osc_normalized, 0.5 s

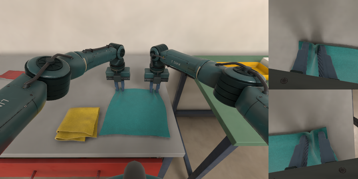R 616 -102 191, 1 0 -100, -2 -100 0, 20. L 628 75 191, 0 -2 -100, -3 -100 2, 18. Base. Head 0 41. Camera 112 0 635, 75 0 -66, 0 -100 0

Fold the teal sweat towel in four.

[-0.002, 0.049, -0.006, -0.008, -0.010, -0.007, 0.90, -0.005, -0.046, -0.001, 0.003, 0.003, 0.002, 0.92, 0.000, 0.000, 0.000, 0.000, 0.000]
